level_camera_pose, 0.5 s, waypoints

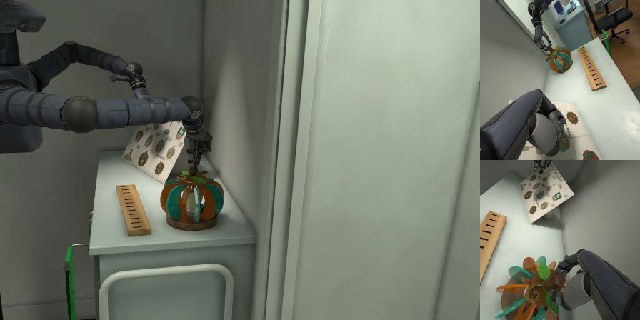R -129 439 1431, 0 100 0, 17 0 98, 31, tips 15 24 125, 23 70 126, 6 70 125, -10 40 66, -21 39 60. L -385 411 1880, 0 100 0, -61 0 79, 0, tips 21 -44 80, 17 -48 125, 6 -43 74, -10 -40 66, -22 -39 59. Base. Camera 1592, 1 28 96, 100 -5 0
R468610608500600500517500598031t500500500i500500500m500500500r500500500l500500500 L404603720500600500439500579000t500500500i500500500m500500500r500500500l500500500 B500500500

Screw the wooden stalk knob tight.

R468610608500600500432500573031t500499500m500501500 Lt501499501r501500501
